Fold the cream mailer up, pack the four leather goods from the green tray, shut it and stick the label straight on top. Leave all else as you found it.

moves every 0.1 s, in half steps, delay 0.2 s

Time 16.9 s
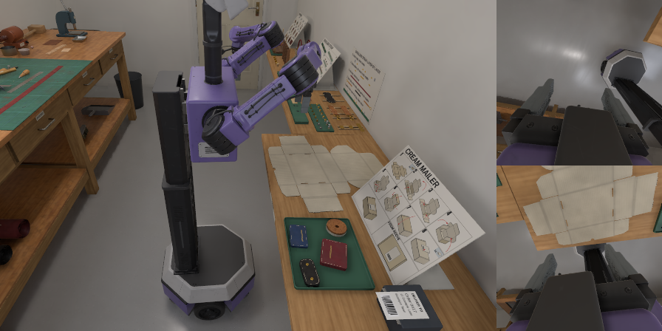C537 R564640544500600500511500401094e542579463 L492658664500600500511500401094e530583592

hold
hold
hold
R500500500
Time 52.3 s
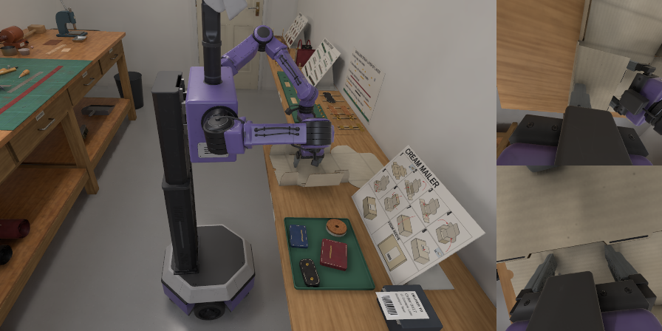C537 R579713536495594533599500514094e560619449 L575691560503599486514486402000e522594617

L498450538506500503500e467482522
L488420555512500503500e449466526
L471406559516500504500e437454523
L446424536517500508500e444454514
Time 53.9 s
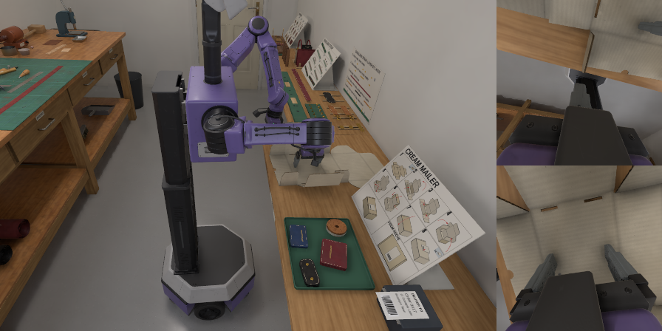C537 R579713536495594534599500514094e560619449 L533694556487599498514500401000e517584615

hold
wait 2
L506502501
L508502501
hold
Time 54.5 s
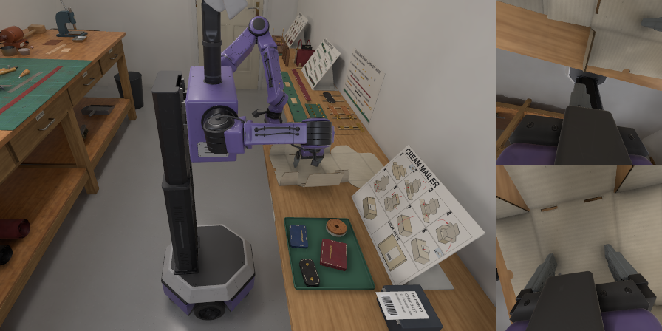C537 R579713536495594534599500514094e560619449 L532694555486599498514500401000e517584615

hold
hold
L504522502
L506540503
L508558501
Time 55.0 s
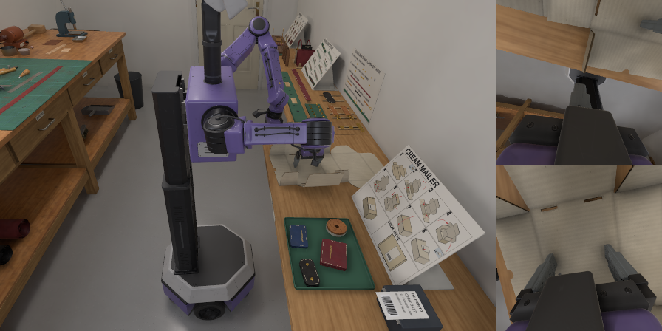C537 R579713536495594534599500514094e560619449 L533694555486599498514500401000e518584615

L512558501e536530484
L514544502
L518522502
L522498503
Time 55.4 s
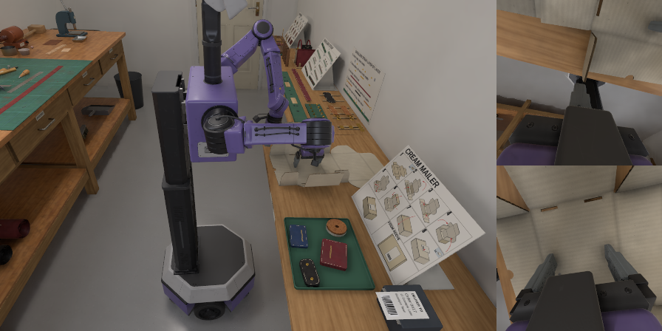C537 R579713536495594534599500514094e560619449 L534702556486599498514500401000e522587612

L526482503
L534472506
L540466507
L549464508
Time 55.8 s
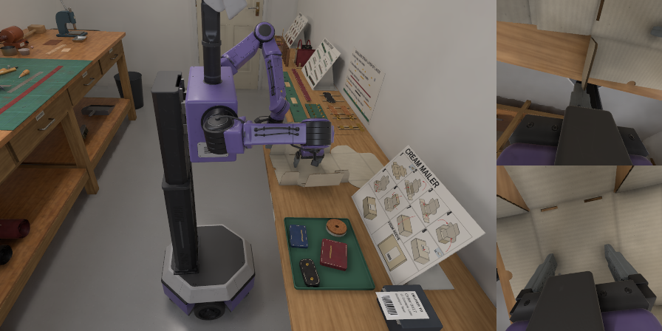C537 R579713536495594534599500514094e560619449 L535703556485599498514500401000e523589612

L559464509e486496513
L570468508e495502509
L578476507
L582486507
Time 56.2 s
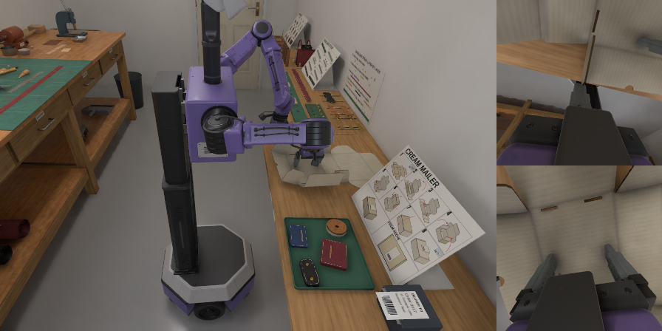C537 R579713536495594534599500514094e560619449 L539698557485599498514500401000e521587614

L584496508500500498500
L580508507
L572516508e525526489
L552518506
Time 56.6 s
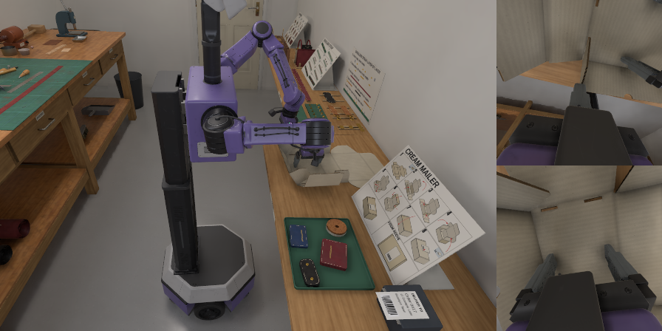C537 R579713536495594534599500514094e560619449 L552693558486599498514500401000e522588614

hold
hold
hold
hold
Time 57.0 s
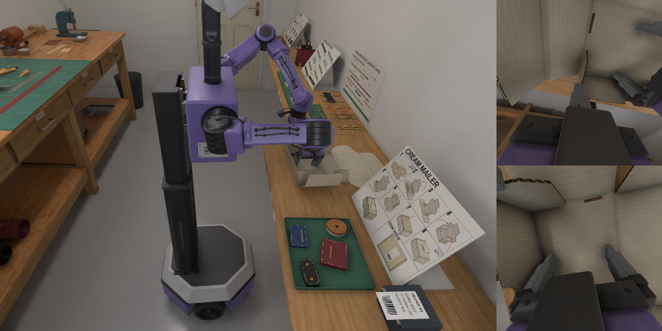C537 R579713536495594534599500514094e560619449 L561694558486599498514500401000e525591612

L474478499500500496500
L458454499501500492500
L497446506502500486500
L559456513502500484500e486486502
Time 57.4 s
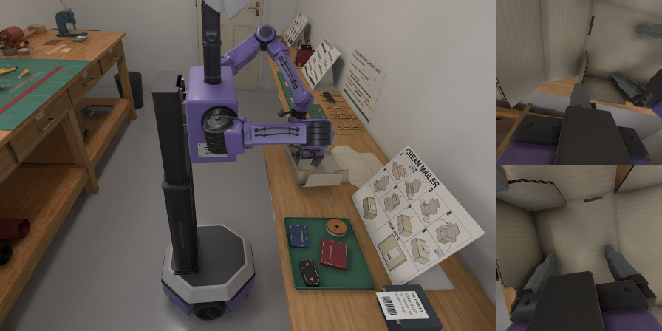C537 R579713536495594534599500514094e560619449 L560694558487599498514500401000e525591613

L619478520502500484500e517512490
L645492521502500484500e537526480
L653500521502500484500e545532473
L655502522502500484500e550538467
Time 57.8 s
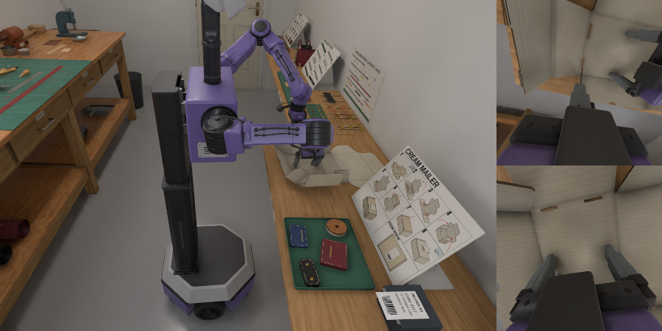C537 R579713536495594534599500514094e560619449 L564686560495600499514500401000e520587614

L657502522502500484500e550542464
L657504522502500484500e551548460
L657506520502500482500e551554456
L651514521504500482500e552562452
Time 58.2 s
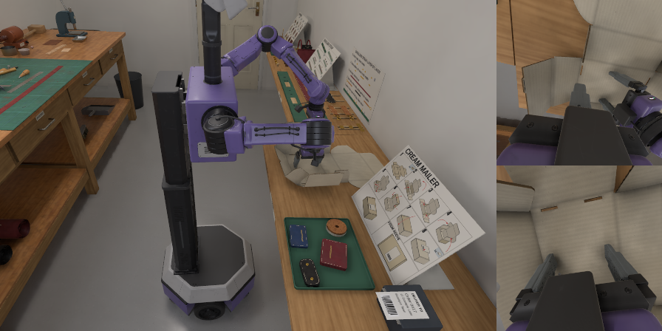C537 R579713536495594534599500514094e560619449 L588686563503600500514500401000e528593609

L629546519
L597578515501500490500
L559576509
hold
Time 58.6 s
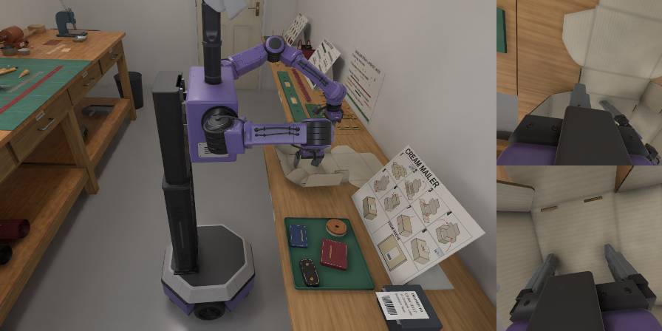C537 R579713536495594534599500514094e560619449 L612688567511599502514500401000e537602601

hold
hold
hold
hold
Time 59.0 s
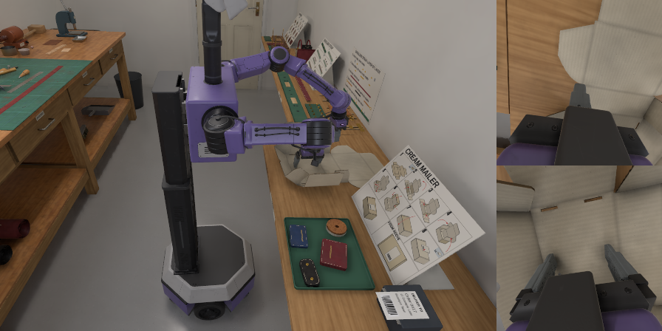C537 R579713536495594534599500514094e560619449 L619697568513599501514500401000e541610597

hold
hold
L504504500
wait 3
L498532500
L494556497
L488558497
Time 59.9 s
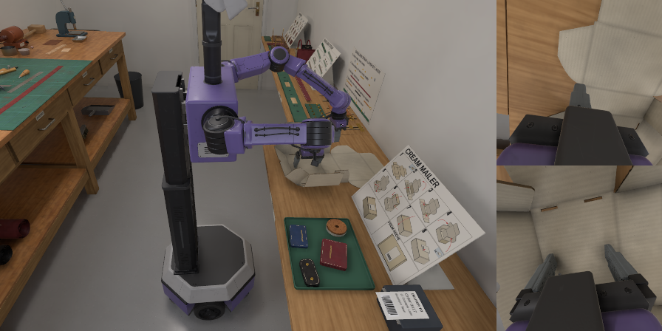C537 R579713536495594534599500514094e560619449 L619697568514599501514500401000e541610597

L486536498
L484506498
L482486498
L476478497e488474519
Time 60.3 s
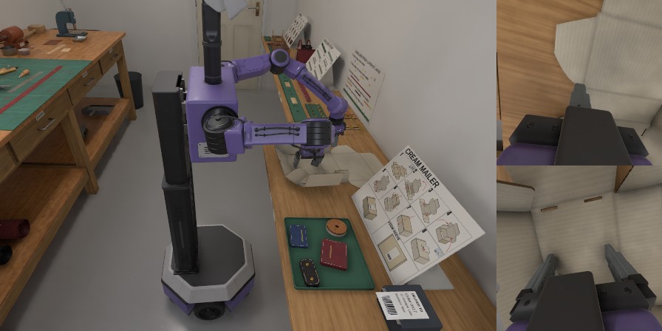C537 R579713536495594534599500514094e560619449 L617704567514599502514500401000e541613597

L470472495e483470522
L462470494
L457470493
L449474492
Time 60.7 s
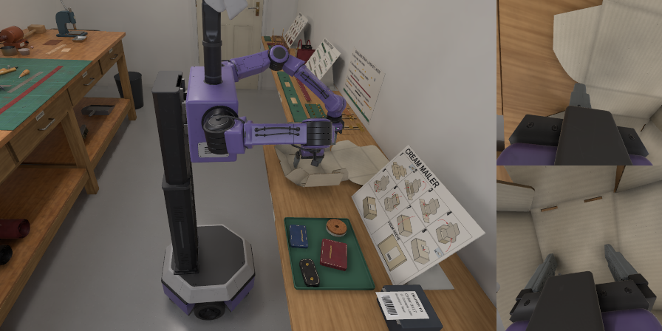C537 R579713536495594534599500514094e560619449 L615701567515599502514499401000e540609599

L443478491
L439486491
L437494489
L437502489e480474518
